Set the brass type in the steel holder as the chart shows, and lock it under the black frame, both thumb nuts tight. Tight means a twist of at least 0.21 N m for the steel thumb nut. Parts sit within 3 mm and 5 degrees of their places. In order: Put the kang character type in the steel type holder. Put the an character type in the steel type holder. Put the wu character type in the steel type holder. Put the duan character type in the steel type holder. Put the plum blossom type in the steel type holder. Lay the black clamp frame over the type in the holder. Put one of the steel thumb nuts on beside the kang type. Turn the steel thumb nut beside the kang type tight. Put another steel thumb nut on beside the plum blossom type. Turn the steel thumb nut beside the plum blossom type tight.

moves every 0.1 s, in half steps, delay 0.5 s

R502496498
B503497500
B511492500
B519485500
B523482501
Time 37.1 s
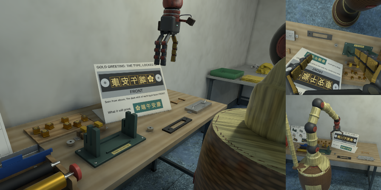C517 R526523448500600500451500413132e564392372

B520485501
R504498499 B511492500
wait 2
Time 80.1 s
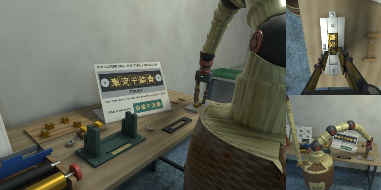C517 R595585533500600499424500565034e585450450

R389482429498494502500
R389484429498494502500
R389486429498494502500
R389486429498494500500
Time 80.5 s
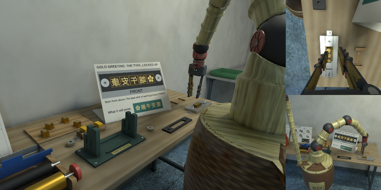C517 R579577523501600501421500561034e578439444

R389486429498494500500
R389488427498492502500
R389488429498492502500
R387488432500494502500
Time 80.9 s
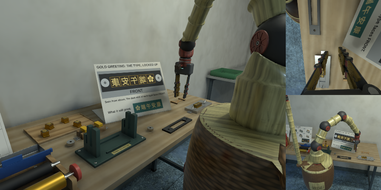C517 R553573508500600500418500557034e563429434

R387488430500494502500
R387490430498494502500
R386488432498494502500
R386490434498494502500
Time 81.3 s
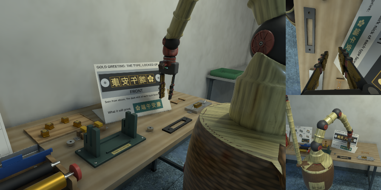C517 R530571494501600500415500553034e551424426

R386490434498494500500
R384492435498494500500
R382494437498492502500
R381496441
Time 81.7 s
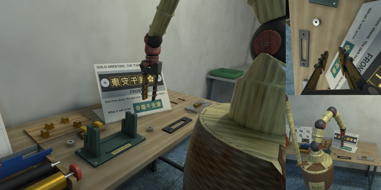C517 R510570482500600500413500550034e542421420

R380496446500494502500
R377500450500494502500
R374504455498494502500
R375510461498494502500
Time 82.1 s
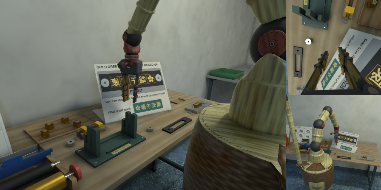C517 R483569467501600500411501545034e527422411

R374512465498494502500
R373516470500494502500
R373518472500494502500
R376524473
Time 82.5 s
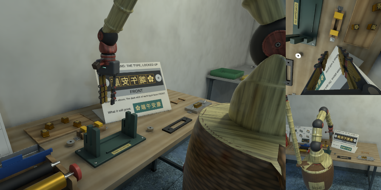C517 R457569457501600500409501541034e514427406

R376530475499496504500
R391538478499494504500
R410546482501494504500
R438542488501496504500
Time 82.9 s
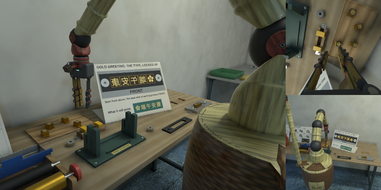C517 R434572451501600500407501538034e503434404

R466532495
R486516501501498504500
R498506500
Re487516505
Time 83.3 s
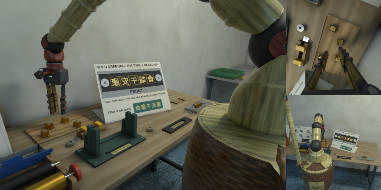C517 R410580446501600499406501534034e488450402

hold
hold
hold
hold
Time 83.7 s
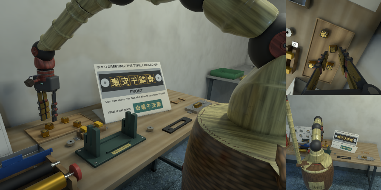C517 R403586445500600500405500533034e483461402

hold
R507494503
R507494505
hold
hold
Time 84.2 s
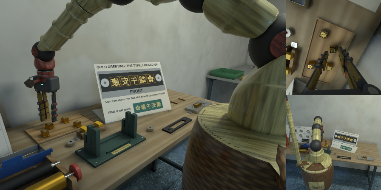C517 R403586445500600500405500533034e482461402

hold
R502502500
R502508500
R504514501
R504518501
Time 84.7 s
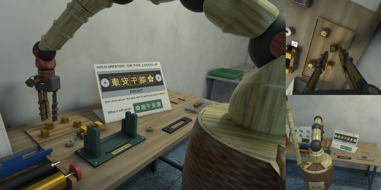C517 R403586445500600500405500533034e483460402

R504518501
R504516499
R502510500500500500500
R502504500
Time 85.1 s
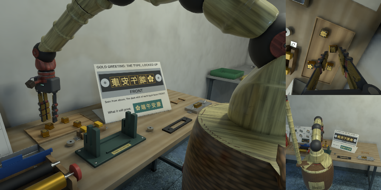C517 R403588445500600500405500533034e482462402

hold
hold
R504496501500500500482
hold
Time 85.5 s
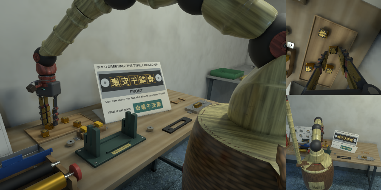C517 R403592445500600500405500533034e482464403

hold
R502496500
hold
hold
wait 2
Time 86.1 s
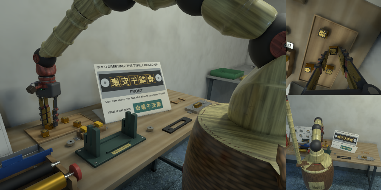C517 R403593445500600500405500533034e481465403

hold
hold
R504496501500500500490
hold
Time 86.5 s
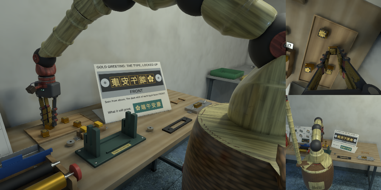C517 R403593445500600500405500533024e481465403

hold
R502496500
hold
hold
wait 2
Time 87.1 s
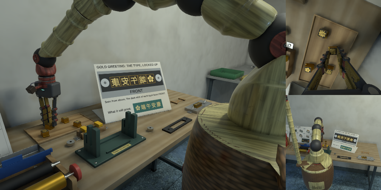C517 R403593445500600500405500533023e481465403

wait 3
R504484499
R508468500500502502500
R519444502500504502500
R536426507498506500500
R566426515498506498500
R597436523500506498500
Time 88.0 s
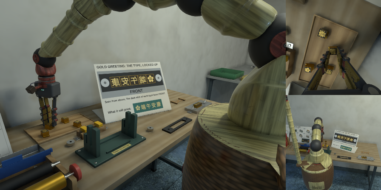C517 R403592445501600500405501533023e481465403

R620450526500506498500
R629458528500506498500
R633468529500506498500
R633474531500506498500
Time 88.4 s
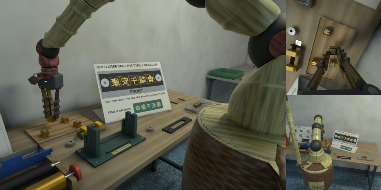C517 R408581446499600500407499535023e485456402

R634480535500506498500
R633484539500506498500
R632488544500506498500
R629492548500506498500
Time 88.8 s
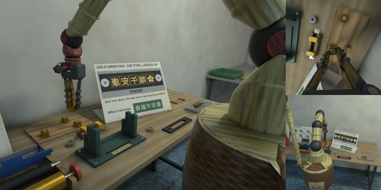C517 R435571452499600500408499540023e502434404

R628496553500506498500
R625500558500506498500
R623502562500506498500
R623504562502506498500
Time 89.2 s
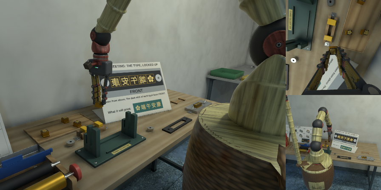C517 R459569458499600500410499543023e513426406

R622502564502506498500
R620502565502508498500
R618502567
R618504567502506498500
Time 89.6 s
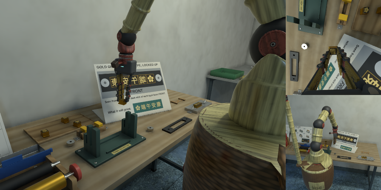C517 R487569471499600499412499548023e530421414

R619504569502506498500
R619504569502508498500
R619502569500506498500
R619502571502506498500
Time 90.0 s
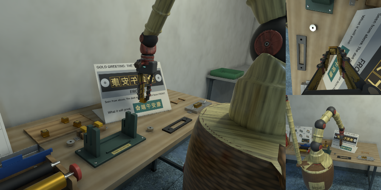C517 R512570484499600500414499551023e542422421

R619502571502506498500
R617502569502506500500
R617502571502506500500
R617504571502508498500
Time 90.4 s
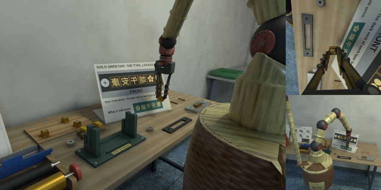C517 R533571497499600499417500555023e551424427

R617506571502508498500
R615508572502506498500
R615514570502506500500
R613518568502508500500
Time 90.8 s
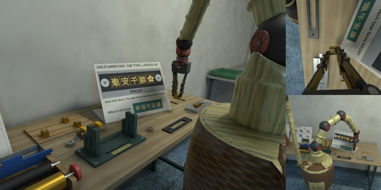C517 R560572513499600499419500559023e567430437

R598528557502508498500
R577536545502506498500
R547534529
R526524515502502500500
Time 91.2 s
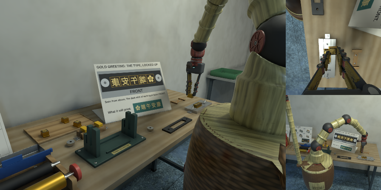C517 R584575528499600499422500563023e579440446

R509510504
hold
hold
hold
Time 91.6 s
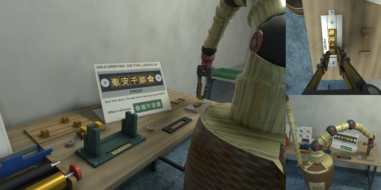C517 R601582538499600499425501566023e588453452

hold
R500498498
R497496496
hold
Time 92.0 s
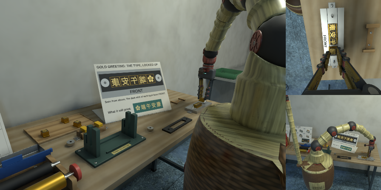C517 R602584539500600499426500567023e589455453

R499494496
hold
hold
R500498498
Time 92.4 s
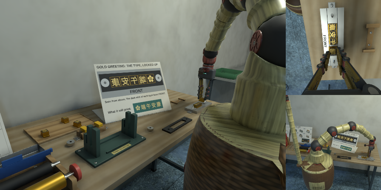C517 R601585539500600499426500567023e589455453

R499500496
R499506496
R499510496
R499512496
R499512496
R499512496
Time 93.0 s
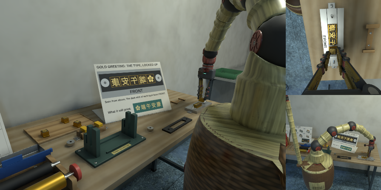C517 R601585539500600499426500567023e589455453

R499510496
R501506496
R501504496
R501504496
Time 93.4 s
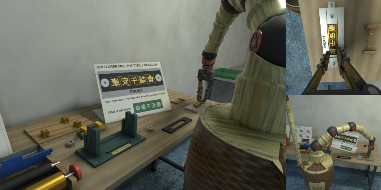C517 R601588538500600499426500567023e589457454

hold
hold
R500502498500500500511
hold
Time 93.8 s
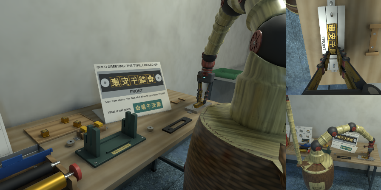C517 R601590538500600499426500567023e589458454

hold
hold
R501496496
hold
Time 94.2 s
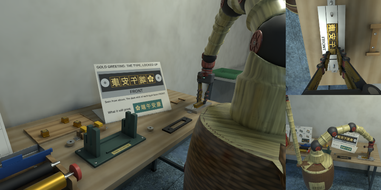C517 R601591538500600499426500567023e589459454

R499488496
R497476496
R488458492
R476442483502498500500
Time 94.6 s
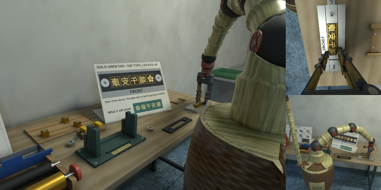C517 R601592539500600499426501567034e588460455

R451436470502496500500
R422444451500494500500
R399458439498494500500
R390468433498494500500
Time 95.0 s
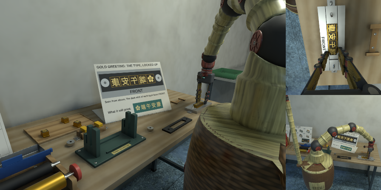C517 R601590538500600499426500567034e588458454

R387476430
R389480427498496500500
R388482425498494500500
R388482425498494502500
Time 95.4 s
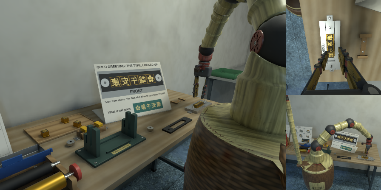C517 R588578531500600501423500564034e580442446

R388484424498496502500
R390486423498496502500
R388486425498494500500
R388488425498494500500
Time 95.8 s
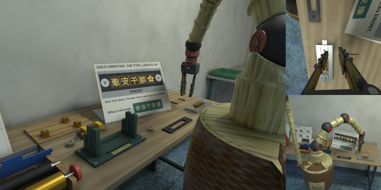C517 R565574517501600500421500562034e567432438

R388490425498494502500
R388490425
R386490426500496502500
R386494426498494500500
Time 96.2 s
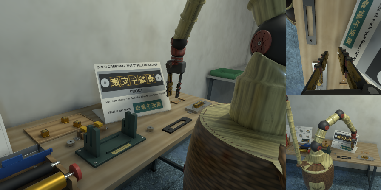C517 R541571502501600500419500559034e555425429

R385494428498494500500
R385494430498494502500
R385494430
R384496433498494502500
